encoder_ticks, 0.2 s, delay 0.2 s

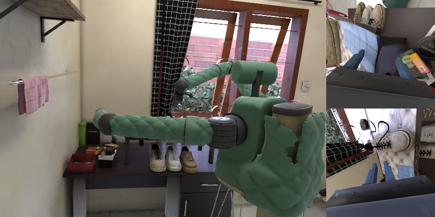R joints 129 28 -111 124 79 -96 33, 675 -69 1182, 59 -39 -71, -59 39 -71, 20. L joints 87 37 -95 63 135 -89 -9, 916 225 937, -39 -59 -71, 39 59 -71, 88. Torso joints 628. Base. Camera -454 1101 1457, 72 -67 -19, -67 -74 6
3512,2366,785,3460,2950,961,2424,20,3042,2466,969,2770,3585,1031,1940,88,628,0,0,2048

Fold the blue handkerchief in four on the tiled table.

3511,2365,784,3460,2950,961,2424,20,3066,2476,965,2833,3596,1057,1989,88,629,0,0,2048
